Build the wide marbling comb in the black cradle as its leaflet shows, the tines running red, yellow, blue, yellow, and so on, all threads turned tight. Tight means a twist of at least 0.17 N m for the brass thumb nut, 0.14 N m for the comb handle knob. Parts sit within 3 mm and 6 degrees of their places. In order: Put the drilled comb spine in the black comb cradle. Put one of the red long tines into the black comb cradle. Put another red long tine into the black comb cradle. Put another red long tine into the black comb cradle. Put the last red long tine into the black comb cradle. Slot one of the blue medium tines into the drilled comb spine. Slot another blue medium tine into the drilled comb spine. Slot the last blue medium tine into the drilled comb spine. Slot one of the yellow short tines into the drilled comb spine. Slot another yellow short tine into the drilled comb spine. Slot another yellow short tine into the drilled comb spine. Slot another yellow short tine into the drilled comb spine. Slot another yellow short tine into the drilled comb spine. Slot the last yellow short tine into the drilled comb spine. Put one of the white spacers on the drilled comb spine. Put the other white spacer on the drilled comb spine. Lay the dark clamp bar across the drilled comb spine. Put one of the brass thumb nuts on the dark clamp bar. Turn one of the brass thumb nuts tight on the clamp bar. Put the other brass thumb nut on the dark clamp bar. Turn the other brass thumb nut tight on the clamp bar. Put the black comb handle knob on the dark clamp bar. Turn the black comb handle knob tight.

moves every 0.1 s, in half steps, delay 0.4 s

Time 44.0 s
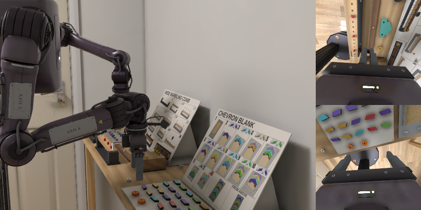C510 R485600545500600500517500401110e409564501 L458592684500600499594500533008e389492688

L446496555
L457502542
L471508530
L482518519
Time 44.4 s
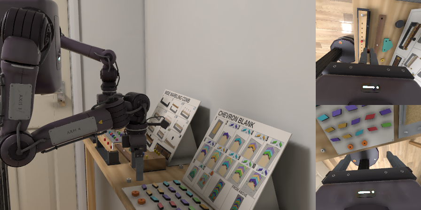C510 R485599545500600500517500401110e409565502 L442591703500600499594500533008e376493685

L490526509
L494530501
L498530499
L498524499
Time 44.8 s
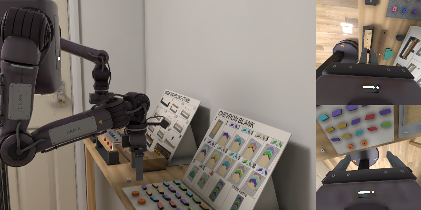C510 R485599545500600500517500401110e409565502 L435593710500600499594500533008e374493684

L500518498
hold
hold
L497498497
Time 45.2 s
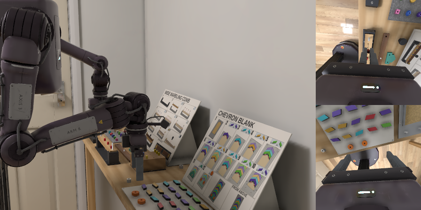C510 R486600545500600500517500401110e409565502 L435600711500600499594500533008e376493685

hold
hold
hold
hold
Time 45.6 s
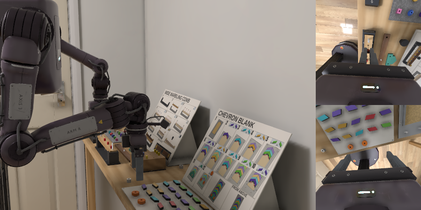C510 R486600545500600500517500401110e409565502 L435602711500600500594500533008e377493686

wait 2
L497510497
L497522497
L500534498
L500538498
L500530498
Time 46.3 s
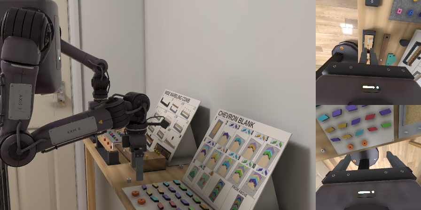C510 R485600545500600500517500401110e409565502 L434604711500600500594500533008e377492686

L497516497502500500511
L497506497
hold
hold
